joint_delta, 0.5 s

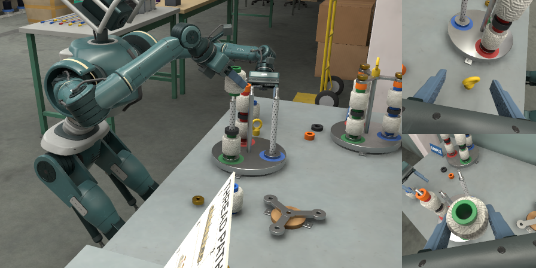R joints 103 48 -71 97 -81 70 6, 537 -130 307, 50 55 -67, 74 -67 0, 57. L joints 80 59 -75 84 -55 69 -60, 535 228 114, 14 -73 -67, -98 -20 0, 77. Torso joints 234. Base. Camera 879 -1309 698, -32 85 -41, 93 36 0

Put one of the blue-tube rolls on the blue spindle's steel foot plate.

R517441494539464489594490 L458641529540550552415500
